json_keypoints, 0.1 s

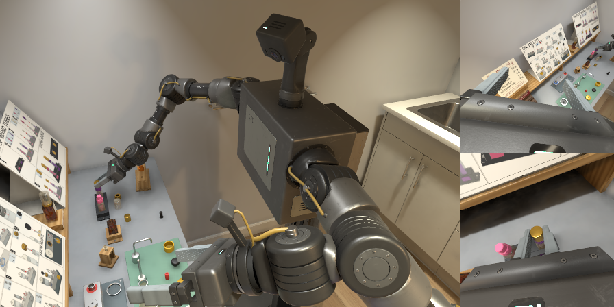R 636 -459 99, 82 -5 -57, -6 -100 0, 23. L 452 411 558, 77 -49 -42, -63 -69 -36, 110. Base. Camera 464 736 978, -27 -79 -55, -95 30 3
{"right": {"points": [538.1, -453.9, 167.9, 637.7, -437.8, 99.3, 635.3, -480.8, 99.3]}, "left": {"points": [360.1, 468.9, 608.1, 411.1, 365.9, 534.5, 493.2, 455.2, 581.2]}, "base": [0.0, 0.0, 0.000]}

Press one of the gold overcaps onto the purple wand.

{"right": {"points": [538.1, -454.0, 167.7, 637.5, -429.7, 98.2, 634.1, -489.7, 98.3]}, "left": {"points": [360.9, 468.3, 608.1, 411.9, 365.4, 534.4, 494.0, 454.6, 581.2]}, "base": [0.1, 0.0, 0.000]}
